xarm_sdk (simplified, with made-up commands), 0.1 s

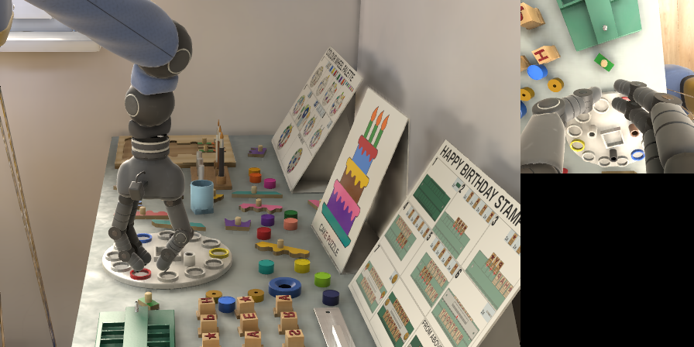R 405 -541 69, -1 0 -100, -90 44 1, 16, tips 0 -20 177, 15 19 178, -15 18 178. Camera 290 -1867 648, 21 93 -31, 98 -21 2
arm.set_servo_cartesian([405.1, -541.0, 69.0, 179.6, -0.1, -116.2])
arm.set_gripper_position(88)
arm.move_thumb(0.0, -19.7, 177.0)
arm.move_index(15.2, 18.9, 178.0)
arm.move_middle(-15.2, 18.2, 178.3)

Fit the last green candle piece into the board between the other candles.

arm.set_servo_cartesian([405.0, -554.4, 64.3, 180.0, -0.4, -116.2])
arm.set_gripper_position(89)
arm.move_thumb(0.0, -19.8, 177.0)
arm.move_index(15.2, 19.0, 178.4)
arm.move_middle(-15.2, 17.7, 178.3)
